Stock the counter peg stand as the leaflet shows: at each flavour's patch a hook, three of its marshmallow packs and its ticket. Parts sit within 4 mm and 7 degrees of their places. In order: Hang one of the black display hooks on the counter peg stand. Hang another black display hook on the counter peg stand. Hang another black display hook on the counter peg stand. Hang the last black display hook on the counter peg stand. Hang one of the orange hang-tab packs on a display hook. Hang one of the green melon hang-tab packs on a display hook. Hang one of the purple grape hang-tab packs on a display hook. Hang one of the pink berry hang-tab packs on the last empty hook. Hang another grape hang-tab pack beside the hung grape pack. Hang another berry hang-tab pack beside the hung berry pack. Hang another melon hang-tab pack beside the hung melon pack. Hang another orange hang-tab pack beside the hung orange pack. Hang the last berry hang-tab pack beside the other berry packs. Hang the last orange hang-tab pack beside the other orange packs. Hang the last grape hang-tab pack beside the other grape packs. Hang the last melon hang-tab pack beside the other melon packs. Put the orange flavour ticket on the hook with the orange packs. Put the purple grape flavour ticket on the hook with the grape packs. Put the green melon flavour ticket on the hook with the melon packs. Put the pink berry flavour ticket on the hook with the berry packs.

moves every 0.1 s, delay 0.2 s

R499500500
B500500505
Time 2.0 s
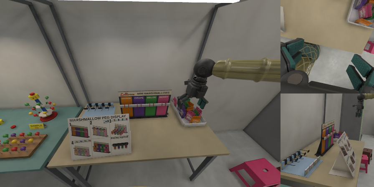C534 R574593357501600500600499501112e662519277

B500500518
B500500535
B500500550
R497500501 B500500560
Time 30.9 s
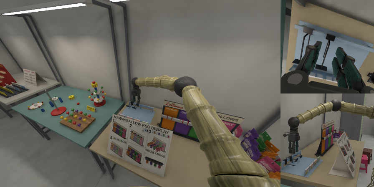C534 R488660451500600500593500464026e561563362

R500515500
R500511500e501510501
R500506500
hold
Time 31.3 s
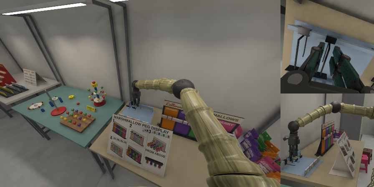C534 R488666452500600500593500464024e560567363

hold
R499500499500500500476
hold
R500500500
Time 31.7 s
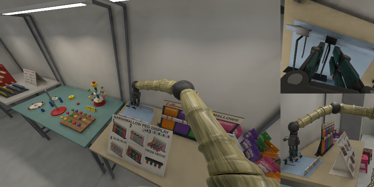C534 R488667452500600500593500464019e560568363

hold
R500498500
R500490500
R500482500
R502479497
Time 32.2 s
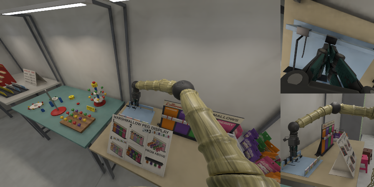C534 R488666451500600500593500464003e560567363

R504480493
R511476481
R518472469e539468491
R522470461499501501500e547467487
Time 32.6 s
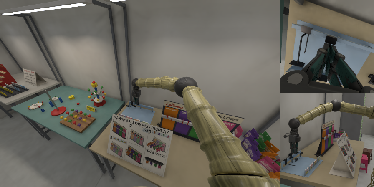C534 R490658449500600501593500464003e566558361

R524472457e545467485
R525474456498500500500e543467482
R525476456e541470480
R525476456e540473479
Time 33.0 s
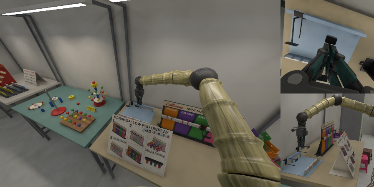C534 R500646432500600501593501463003e586543354

R526477455e540475477
R526477455e539476475
R526477455e537478474
R526476455e537479472
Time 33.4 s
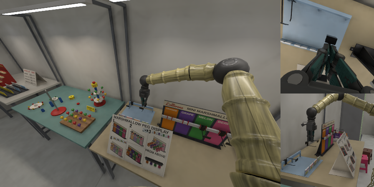C534 R511636414500600501593501463003e603531344

R526477455e536481471
R526477455e536484470
R527477456e536486468
R530479458e537489466
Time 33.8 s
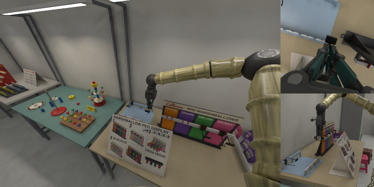C534 R522626394500600501593501463003e620523331

R535482460e539494464
R541487466e541501462
R546492472498500500500e543507461
R550496475e542511460
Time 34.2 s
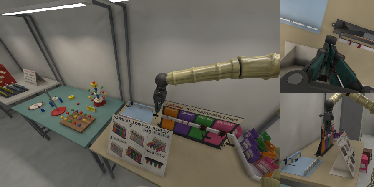C534 R537617377500600501593501463003e637520315

R551497477e542515458
R551498478e541519457
R551499479e539522456
R547503482e533524460
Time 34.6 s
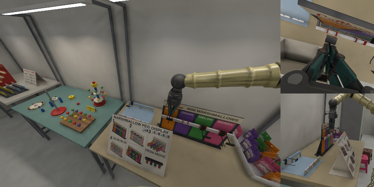C534 R558615366499600499593501463003e656527296

R541506486e527524466
R530508492
R519508497
R508506500
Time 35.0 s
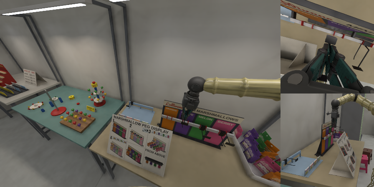C534 R577617359499600499593501463003e668537282

hold
R500499500
hold
hold
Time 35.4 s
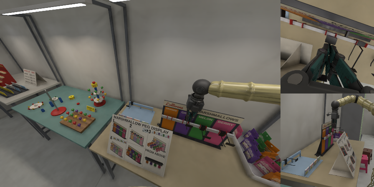C534 R581619359500600499593500463003e670538280

hold
hold
R498499500
hold
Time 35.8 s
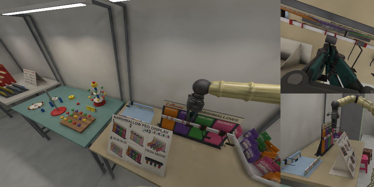C534 R581619359500600499593500463003e670538280

hold
hold
R501506501
R501513503
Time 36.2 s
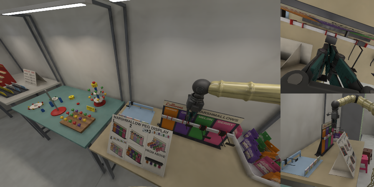C534 R581619359500600499593500463003e669538280

R501516503
R501514502
R501512502
R500511502e500506504
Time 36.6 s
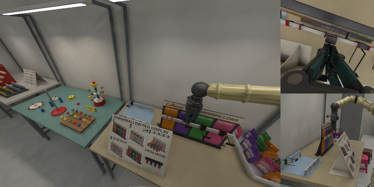C534 R582625360500600499593500463003e669539282

R500512502
R500514501
R500513500
R499510500
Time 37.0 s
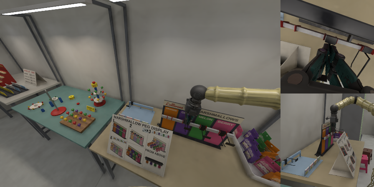C534 R582631361500600499593500463003e669541284

R499506500
hold
hold
R500501500500500500518
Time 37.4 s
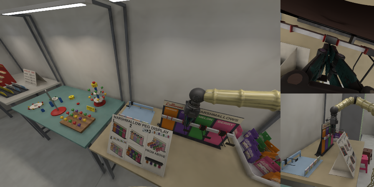C534 R582634361500600499593500463003e669541285

hold
hold
hold
R500495500
R499486500
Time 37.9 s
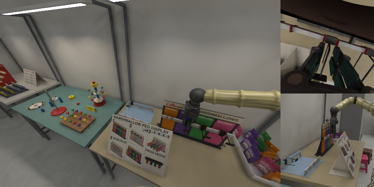C534 R582634361500600499593500463024e669541285

R496481501
R492482503e495492504
R481486508e489488515
R467489514e477481530
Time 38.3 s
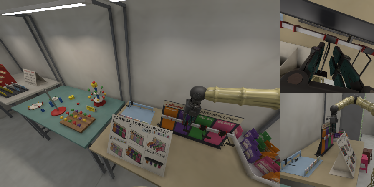C534 R581628361500600499593500463024e668539285

R456492518e468476539
R450495520e463477543
R450497520e462482543
R451500520e460486542
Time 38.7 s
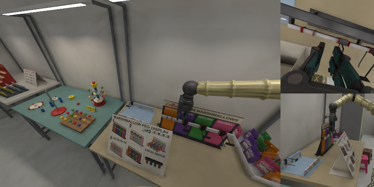C534 R566624368500600499593499463024e655529300

R450501522501500500516e459488540
R450502523e457491539
R451502524e458494536
R453503526e459498534
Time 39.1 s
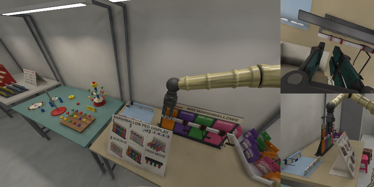C534 R544624377501600499593499463035e636523318

R456506530e459502533
R460510534e460506531
R464513538e461510530
R467514540e462513528
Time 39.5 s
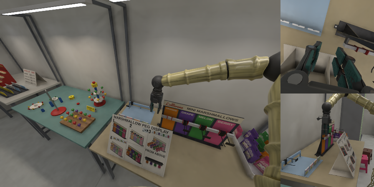C534 R524626389501600499593499463040e618524333

R469514542e463515526
R470515542e463518525
R470515543e462520524
R470515543e461521522
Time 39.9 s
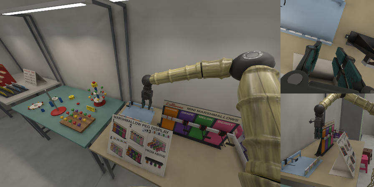C534 R509632406501600498593499463040e600531345

R470515543e460523520
R471515543e459524518
R471515543e457526517
R471515543502500500500e456529516
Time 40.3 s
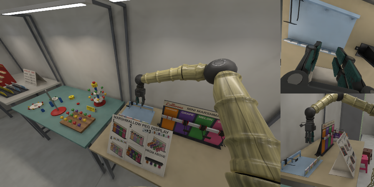C534 R496639424500600498593499463040e582541355

R471517543
R471518543
R473519541
R476520537
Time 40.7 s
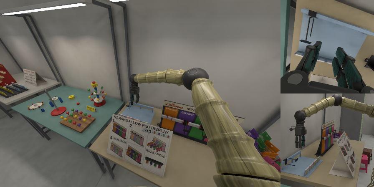C534 R482646442500600499593499463040e560555361

R481519529
R488516520502500500500
R496509511
R501503504
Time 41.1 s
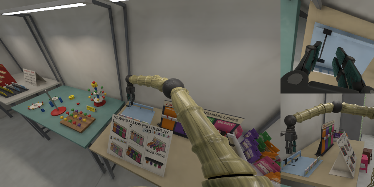C534 R472655456500600498593499463040e540569362

hold
R501500500
hold
hold
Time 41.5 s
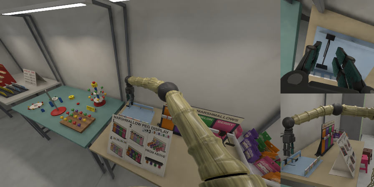C534 R471656458500600500593500463040e539570362

hold
R501499500
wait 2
R500500500
hold
R500501500500500500484
R500508500e501507500
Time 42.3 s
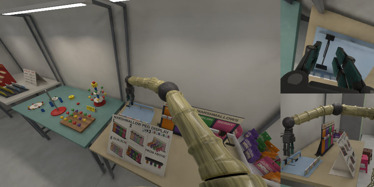C534 R472656458500600500593500463040e539570362

R499515499e500513501
R499519499
R500518500
R500514500
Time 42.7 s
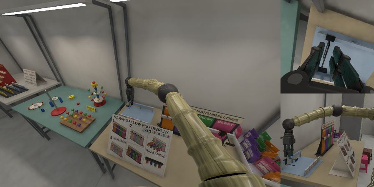C534 R472662458500600500593500463024e539574362

R499512499
R500507500
hold
R500499500
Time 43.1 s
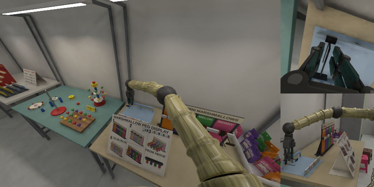C534 R472667458500600500593500463024e538577362

R500499499500500500476
hold
hold
hold
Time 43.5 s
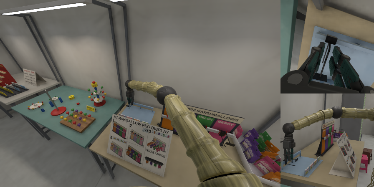C534 R472667458500600500593500463005e538577362

R500498500
R499491500
R500482500
R502479498
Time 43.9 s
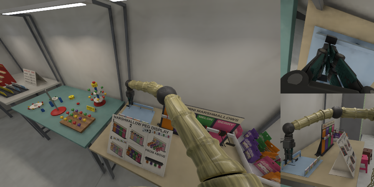C534 R472666458500600500593500463003e538576362

R504480494
R511477483e534471500
R520474471e550462499
R526472463e556458495
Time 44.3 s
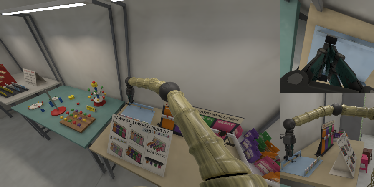C534 R474657454501600500593500463003e546567362

R529474459e555460491
R529477458e552464488
R529479457498500500500e549467486
R529479457e546470484
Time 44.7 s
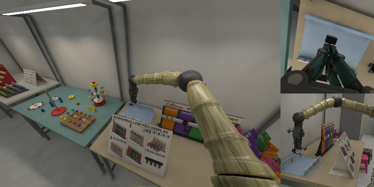C534 R486646438500600501593500463003e570549359

R529479457e544472482
R529479456e542473480
R529479457498500500500e541474478
R528478457e539477477
